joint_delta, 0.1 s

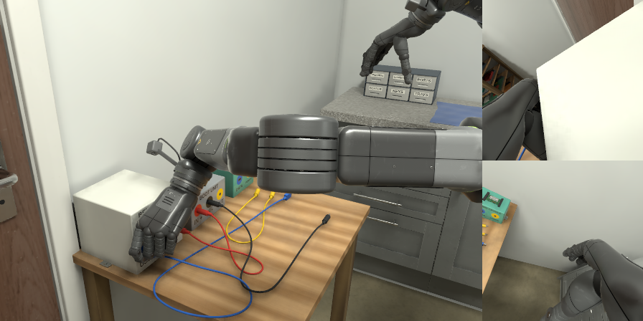R joints 127 29 -80 112 -94 98 -98, 433 -57 303, 0 0 -100, 100 0 0, 96, tips 15 -12 123, 21 106 124, 4 106 125, -13 107 122, -28 104 102. L joints 112 62 -123 82 64 -93 135, 493 567 34, 10 12 -99, 35 -93 -8, 11, tips 16 -29 107, 17 -66 108, 7 -44 68, -10 -41 60, -22 -40 54. Torso joints 208. Base. Camera -91 867 501, 69 -61 -39, -66 -75 1

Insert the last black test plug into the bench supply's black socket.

Rt500500500 L503502500504500496499501t502500500i500501500m500500505r500502503l501501504 B500500500
